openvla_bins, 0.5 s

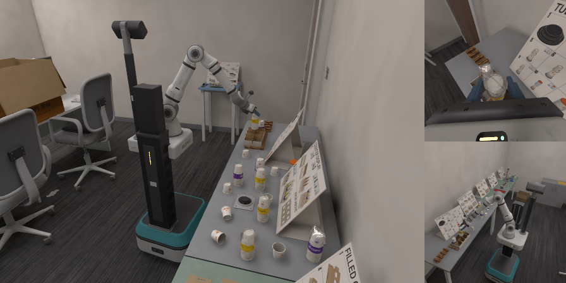R 299 -194 1817, 64 38 67, 58 34 -74, 50. Base. Camera 1606, -1 -90 -43

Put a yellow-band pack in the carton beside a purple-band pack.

160 134 154 128 128 128 97 128 128 128
